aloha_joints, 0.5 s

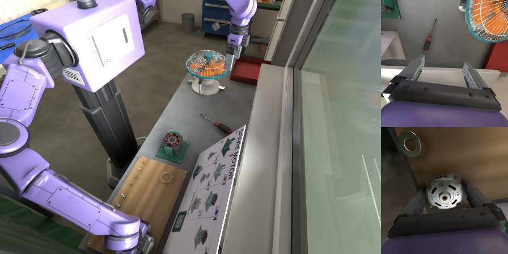R joints 84 59 60 67 -59 -67 15, 523 -486 16, 0 0 -100, -14 99 0, 94. L joints 151 0 2 93 17 -68 21, 537 236 311, 0 0 -100, 0 100 0, 94. Torso joints 826. Base. Camera 721 -513 755, -29 58 -76, 89 46 1
[2.630, 0.007, 0.033, 1.619, 0.299, -1.186, 0.365, 1.00, 1.468, 1.032, 1.050, 1.167, -1.037, -1.167, 0.267, 1.00, 0.826, 0.000, 0.000, 0.000]

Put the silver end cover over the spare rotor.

[2.630, 0.007, 0.033, 1.619, 0.299, -1.187, 0.365, 1.00, 1.470, 1.031, 1.049, 1.168, -1.037, -1.167, 0.270, 0.70, 0.826, 0.000, 0.000, 0.000]
